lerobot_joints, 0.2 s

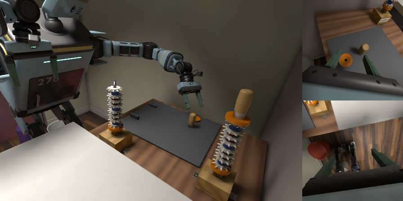R joints 147 45 -74 138 -54 98 -82, 291 -164 1007, 0 0 -100, 0 -100 0, 110. L joints 122 57 -97 82 -79 38 -14, 698 332 854, 59 -40 -70, -55 -83 0, 66. Torso joints 314. Base. Camera 903 -399 1208, -48 76 -43, 83 56 7
{"right_j1.pos": 146.7, "right_j2.pos": 44.8, "right_j3.pos": -74.2, "right_j4.pos": 138.4, "right_j5.pos": -54.4, "right_j6.pos": 97.7, "right_j7.pos": -81.6, "right_grip.pos": 100, "left_j1.pos": 122.3, "left_j2.pos": 56.8, "left_j3.pos": -96.8, "left_j4.pos": 81.6, "left_j5.pos": -79.0, "left_j6.pos": 38.2, "left_j7.pos": -14.2, "left_grip.pos": 60, "t1.pos": 313.5, "forward.pos": 0.0, "left.pos": 0.0, "turn_left.pos": 0.0}

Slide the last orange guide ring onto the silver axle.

{"right_j1.pos": 146.7, "right_j2.pos": 44.9, "right_j3.pos": -74.2, "right_j4.pos": 138.5, "right_j5.pos": -54.4, "right_j6.pos": 97.7, "right_j7.pos": -81.6, "right_grip.pos": 100, "left_j1.pos": 119.0, "left_j2.pos": 55.8, "left_j3.pos": -97.0, "left_j4.pos": 78.4, "left_j5.pos": -79.5, "left_j6.pos": 34.9, "left_j7.pos": -14.6, "left_grip.pos": 60, "t1.pos": 313.5, "forward.pos": 0.0, "left.pos": 0.0, "turn_left.pos": 0.0}
